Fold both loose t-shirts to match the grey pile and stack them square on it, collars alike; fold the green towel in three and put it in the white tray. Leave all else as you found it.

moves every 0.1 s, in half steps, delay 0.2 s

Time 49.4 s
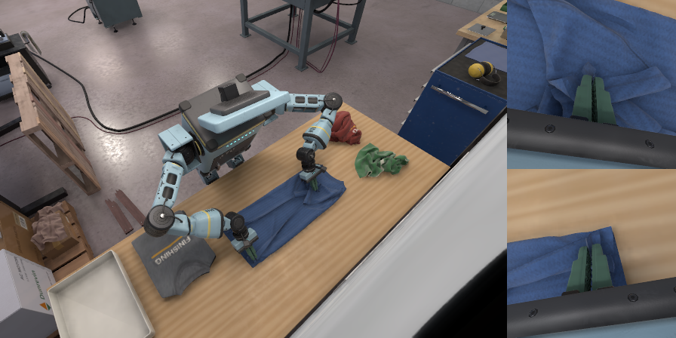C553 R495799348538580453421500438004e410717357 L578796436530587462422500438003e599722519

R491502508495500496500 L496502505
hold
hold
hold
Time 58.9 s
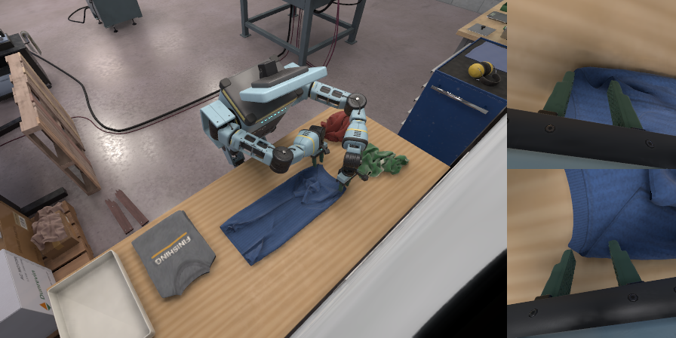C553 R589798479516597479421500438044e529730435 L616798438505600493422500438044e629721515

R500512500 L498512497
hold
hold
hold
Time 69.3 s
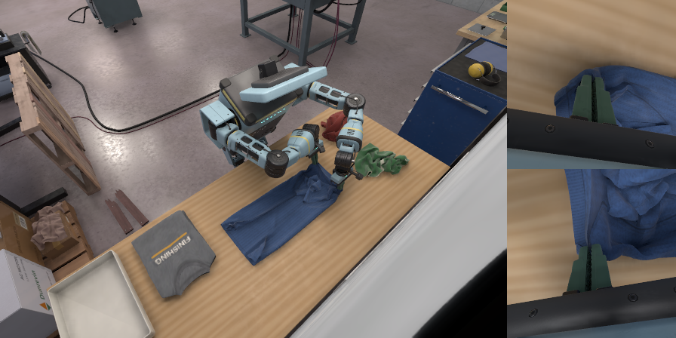C553 R582785472524595479423505437003e522723425 L607785431515598491422506437003e625716508

R485468488500498496500 L484468486
R494490494
hold
hold
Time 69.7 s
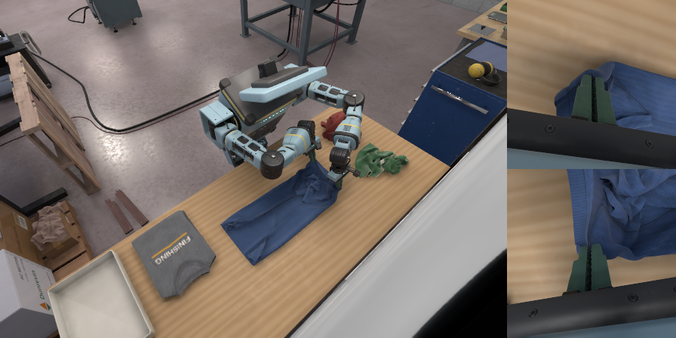C553 R577776469527594479424508436003e517718419 L603776428520597489423509437003e621709504

hold
hold
hold
R486472490500498496500 L485474488500498496500
R472446478498498489500 L472446475498496489500
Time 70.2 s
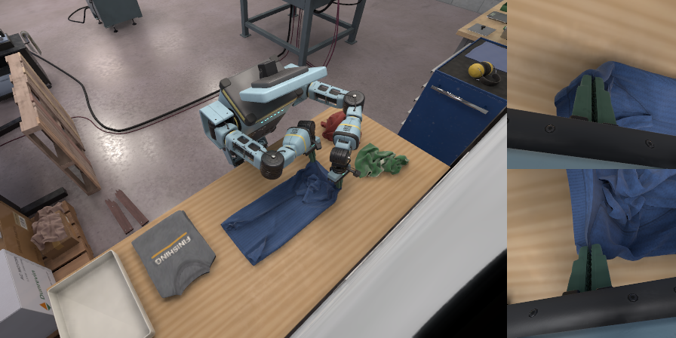C553 R577776469527594479424508436003e517718419 L603777428520598489423509437003e621709504

R463434471499498487500 L462430470496498486500
R461436472498496489500 L462434470497498488500
R466436472499496491500 L467436471497498488500
R466436472499496491500 L467436471497496488500e457458470
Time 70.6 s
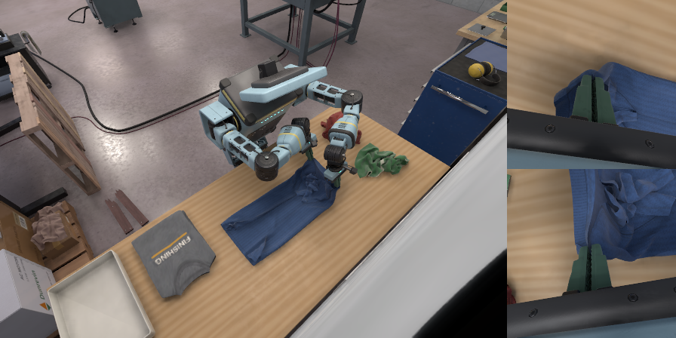C553 R571766464534591478425513435003e511713414 L597766423527596488424513436003e617704499

R464436473498498489500 L466434472497496488500
R464434473498498489500 L466434472497498488500
R466434472498496489500 L466434472497498488500
R466436472498496489500 L467436471497498488500
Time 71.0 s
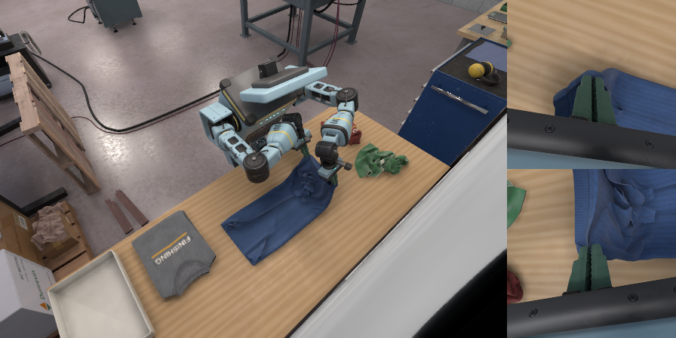C553 R564751459542588478428517433003e501705407 L590752417535593487428518433003e608696493

R466436472498496489500 L465434470497498488500
R468440475499498491500 L467438474497498488500e444470479
R479462485498498494500 L479462482497498492500e462478489
L494488494
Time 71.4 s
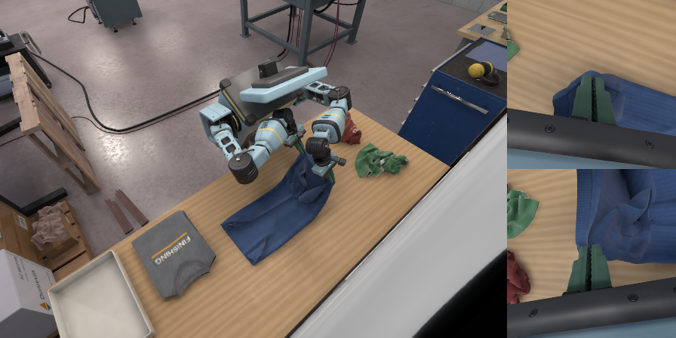C553 R556737453549584478432522430003e488699402 L582738411544589485430523432003e597690488

hold
hold
hold
hold
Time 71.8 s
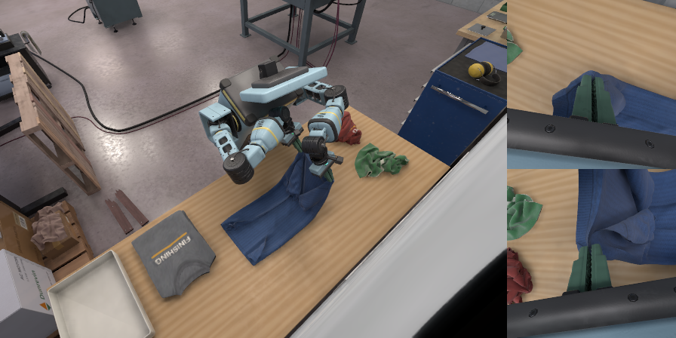C553 R555734452551583478433523430003e484698400 L581735410546588485431524431003e592687486

L499498498
R500498500
L499500498
hold
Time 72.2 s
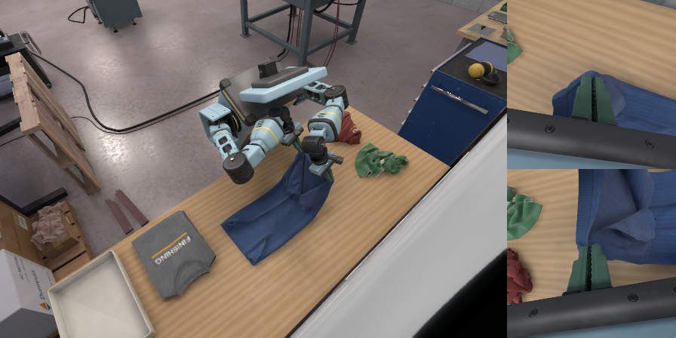C553 R554734452551583478432523430003e484698401 L580734409546588485431524431003e592687486

hold
hold
hold
R501500502 L504500502 B500499500
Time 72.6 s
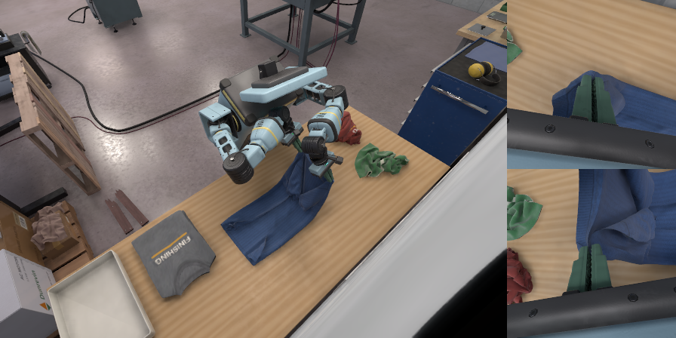C553 R554734451551583478432523430003e484697400 L580734409546588485431524431003e591687486

R505500504 L506500506 B500497499
R507500507 L510500508 B500496498
R511500510 L511500510 B501495497
R514500515500498500500 L516500514500498500500 B501493496
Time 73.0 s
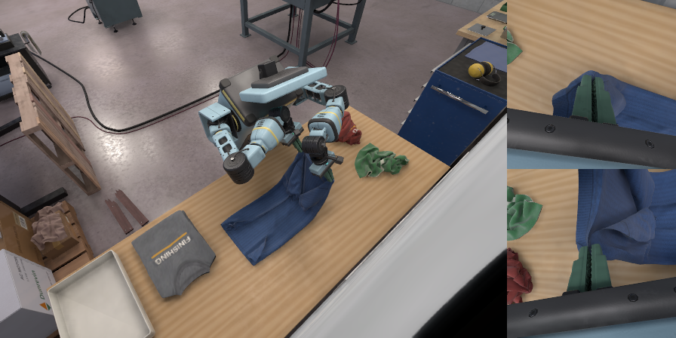C553 R554734451551583478432522430003e484697400 L580734409546588485431524431003e592687486

R517500515 L521500518 B501491496
R518500517500498500500 L522500519500498500500 B501490495
R520500520500496500500 L524498523500496500500 B501489494
R525500524 L528500525 B501488494
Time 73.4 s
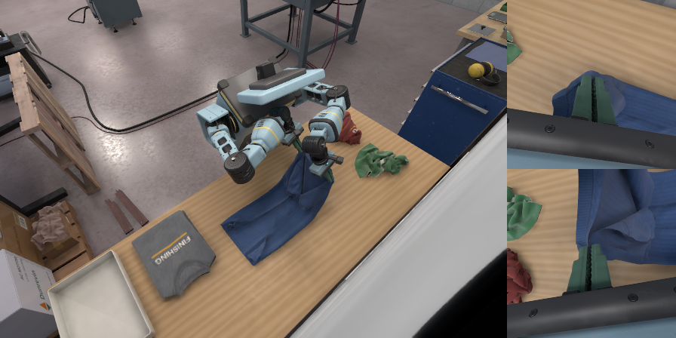C553 R555734451550584478432522430003e485697400 L580734409545588484431524431003e593687485

R528500525502498499500 L532500527500498500500 B501486494
R528500525502496499500 L532500527500498500500e529488527 B501486493
R529500527 L533500529500496500500e530490528 B501485492
R528498530500496500500 L534500531500496500500 B501484492
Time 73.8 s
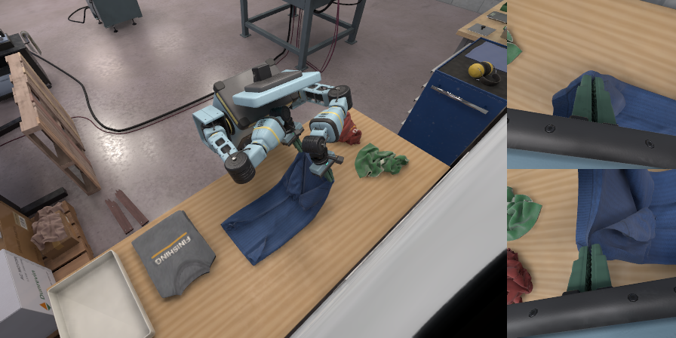C553 R555734452550584478432523430003e485696400 L581734410545588484431523431003e595686484

R532498532 L537500533 B501483492
R531500530499496498500 L537498533500496500500 B501484492
R531500530 L537500533 B502484492
R534500531500496500500 L537500533502496499500 B502483492
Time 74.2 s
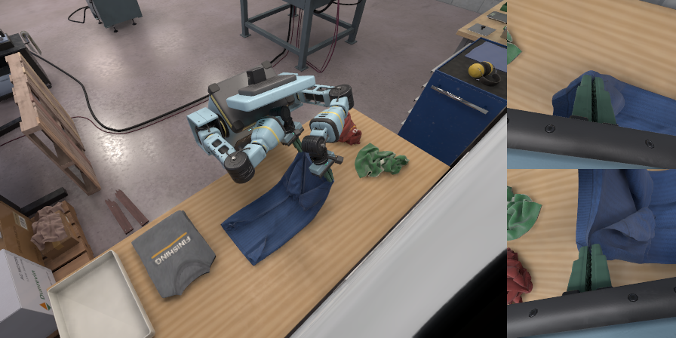C553 R554734452550584478432522430003e485695400 L580734409545588484431523431003e596685484

R534500531 L537500533502496499500 B501483492
R530500528502496499500 L534500531500496500500e528496532 B501484492
R529498531 L535498532e527492535 B501485492
R530498528500496500500 L535500530500498500500 B501485492
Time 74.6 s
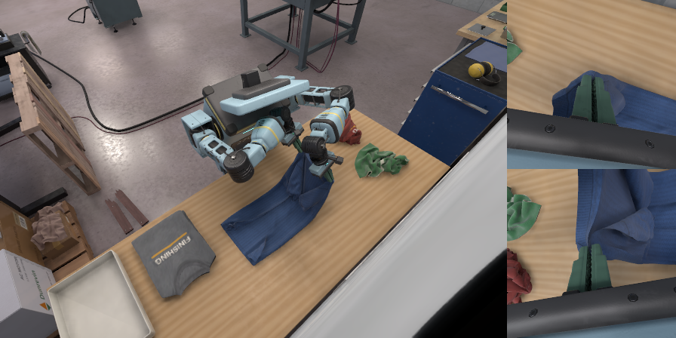C553 R555734451550584478432522430003e484695401 L580734409546588485431524431003e597685483

R528500525500496500500 L534502528500496500500 B501486493
R524500523 L529502527 B501487494
R524500523499496498500 L528500525500498500500 B501488494
R523500521 L524500523502498499500 B501489494
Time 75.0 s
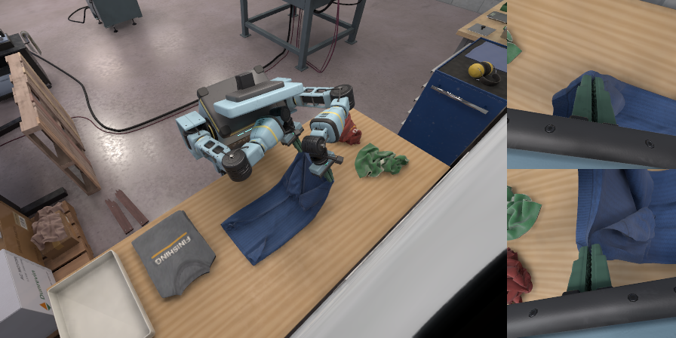C553 R554734451550584478432522430003e482694401 L580734409545588484431523431003e597685483

R519500519500498500500 L522500519 B501490495
R515500516 L520500516500498500500 B501491496
R513500513502498499500 L516500514 B501493497
R511498510 L512500511500498500500 B501495497
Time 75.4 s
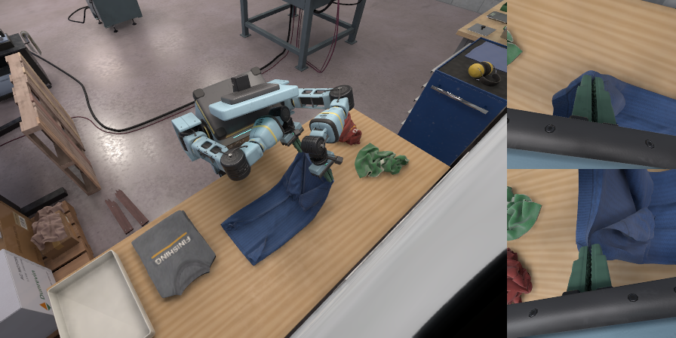C553 R554734451550584478432522430003e481694402 L580734409546588485431524432003e597685483

R507500507 L510500508 B500496498
R503500505
L501498502
hold
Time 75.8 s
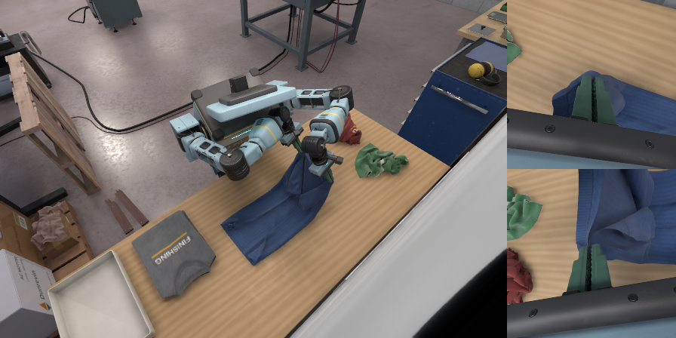C553 R554734451551583478432523430003e480694402 L580735409546588485431524431003e597686483

hold
hold
hold
hold
hold
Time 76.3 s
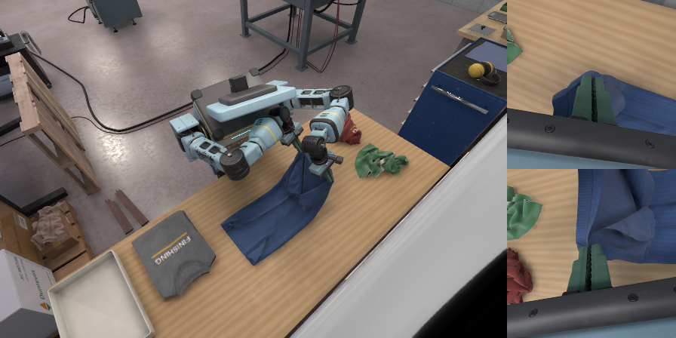C553 R554734452551583478432523430003e480694403 L580734409546588485431524431003e597686483

hold
B500498500
B501491500
B502483500
B502476500
B502471500
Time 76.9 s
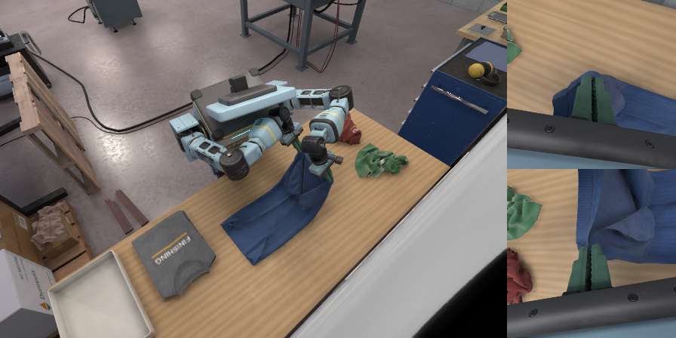C553 R554734451550584478432523430003e479694402 L580734409545588485431523431003e596686482

B502470500
B502472500
B502478500
B502485500
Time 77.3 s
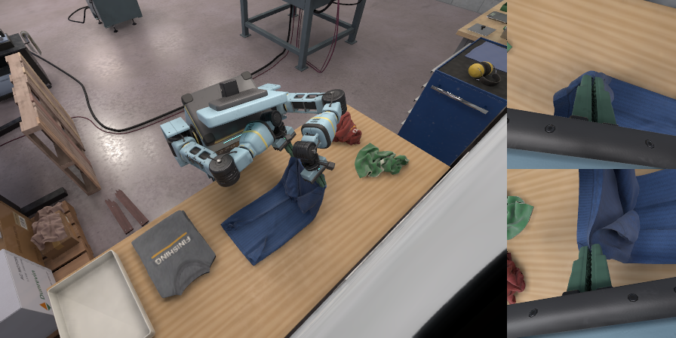C553 R544734444551583478432523430003e470694395 L570734402546588485431524431003e586686476

hold
hold
hold
hold
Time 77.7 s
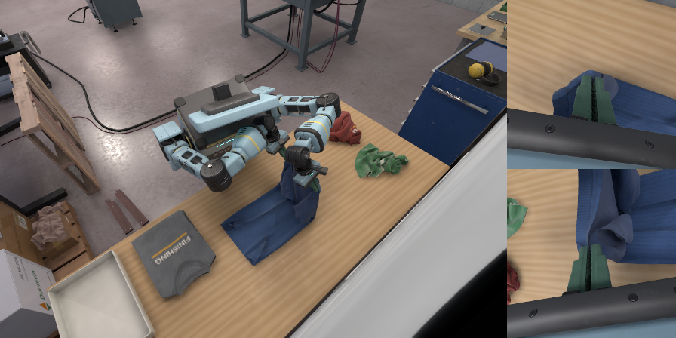C553 R538734439551583478432523430003e464694391 L564734397546588485431524431003e580686471

hold
hold
hold
hold
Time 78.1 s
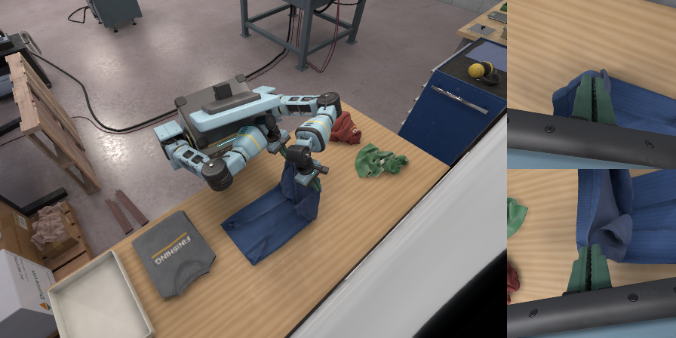C553 R538734440551583478432523430003e464694391 L564734398546588485431524431003e581686472

hold
Le503510498
Le507520496
Le508528495
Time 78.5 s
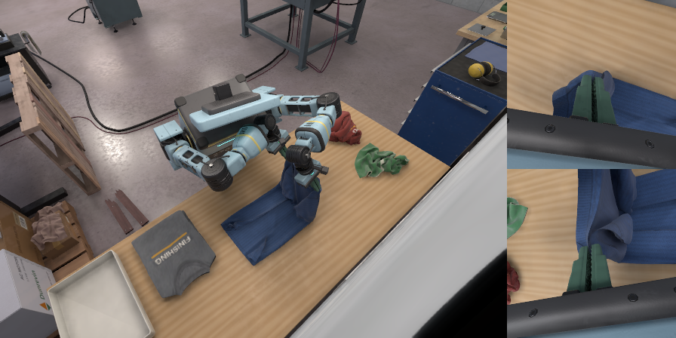C553 R538734440551583478432523430003e464694391 L564734398546588485431524431003e581686472

R495506496 L496506498
R479526485503498501500 L480528487502500499500
R463544476504498500500 L463544476503500498500
R456554471507498500500 L455556470504498500500
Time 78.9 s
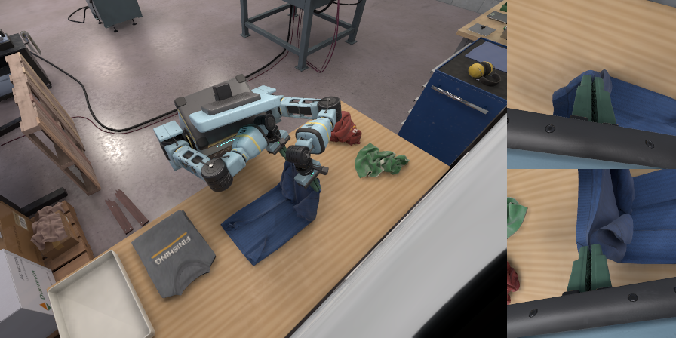C553 R538735440551583478432523430003e464695390 L564735398545588485431524431003e582690470

R457554470507498500500 L455554470503498501500
R459552472507498500500 L457552473503500501500e468518454
R457554473507498500500 L455552474504500500500
R459552472506496498500 L457552473
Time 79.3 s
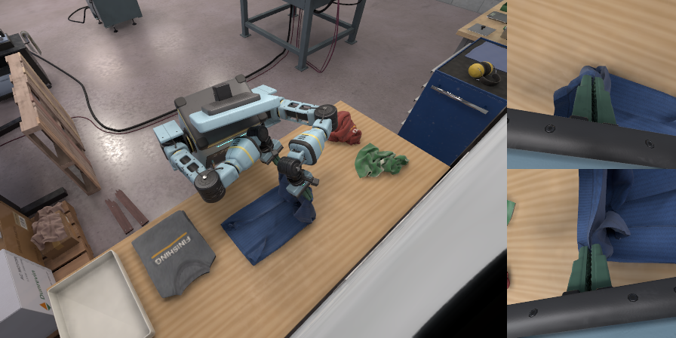C553 R530745434551584482433526430003e456702382 L555745392546588487432526431003e577695461

R457554470504496500500 L454556472503500501500
R457552470506498501500 L456552471503500501500
R456552471507498500500 L456554471503500498500
R457554470509498499500 L459554472503498498500
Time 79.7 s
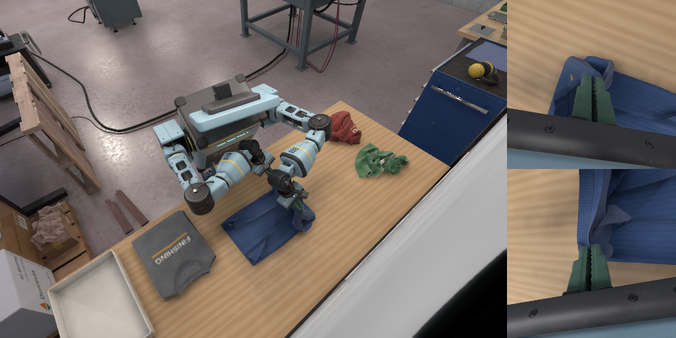C553 R520757428552585487435529430003e446710374 L546757386546588490432527432003e569700452

R458554467508498497500 L456554468e452530462
R460554466508496497500 L458554467502500499500e448528462
R458554467508496497500 L458554467503500498500
R458554467508498497500 L458554467504498500500
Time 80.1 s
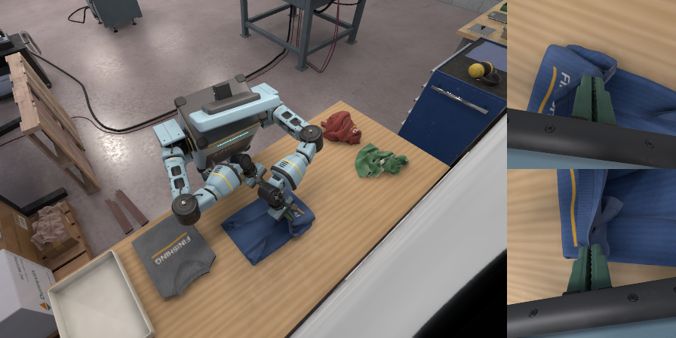C553 R511768422552585493436534431003e432719368 L536768380547588493433530432003e560707443

R458554467508498497500 L458554467503498498500
R458554467508496497500 L459554469503500498500
R458554467508496497500 L456554468503500498500
R458556467508498497500 L458554467
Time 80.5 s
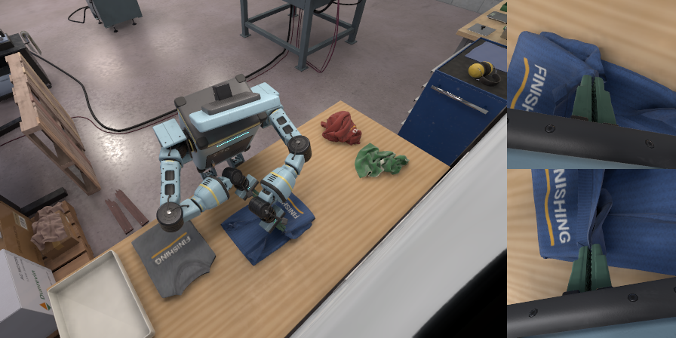C553 R502780415554584499438539431003e414728365 L527780373548588496435533432003e547715436

R463548471508498497500e433512507 L463548471502500499500
R478526483 L479528485
L493508497500500500500
hold
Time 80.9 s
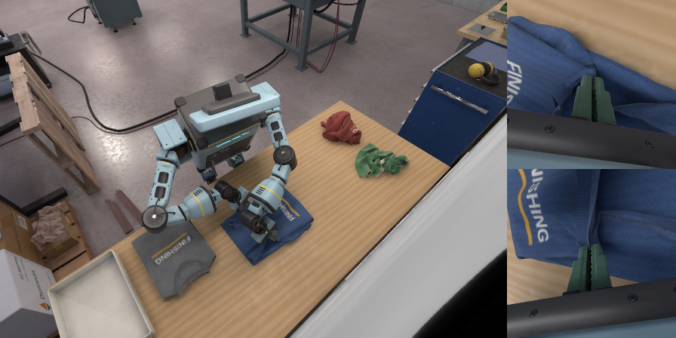C553 R493792408556583505441544432003e398733366 L519791366549587498435535432003e531725431

hold
hold
R500500500
R503500501 L502500499
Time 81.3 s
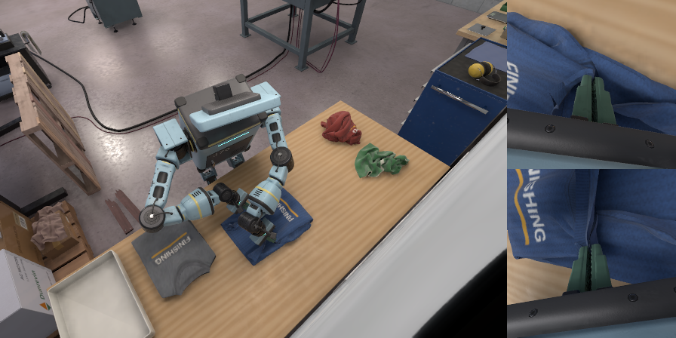C553 R492792408556583505441544433003e396733367 L518793366549587498435535432003e530726431

L503500498
hold
hold
hold
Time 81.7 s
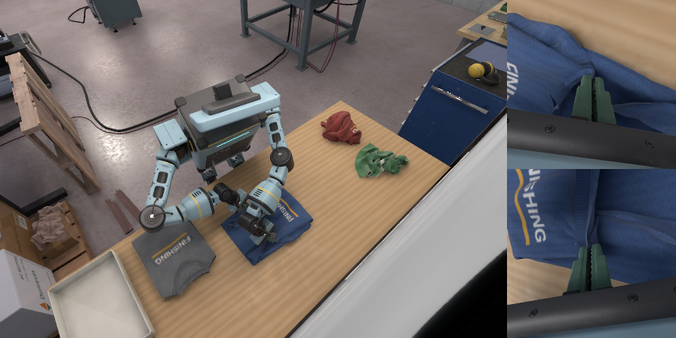C553 R492792408556583505441544433003e396733367 L518792366549587498435535432003e530726431

R501500502 L501500502
R504500502 L504500502 B500498500
R508500505 L508500505 B500496499
R509500506 L509500506 B501495499
R513500509 L513500509 B501494498
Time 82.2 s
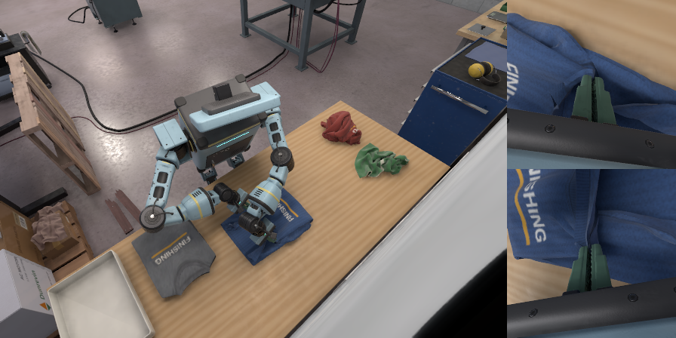C553 R493792408556583505441544433003e397733366 L518793366549587498435535432003e530726431

R516500511500498500500 L519500512500498500500 B501492498
R519500514 L520500516 B501490498
R520500516 L521500518 B501488498
R522500517 L522500517 B501487498
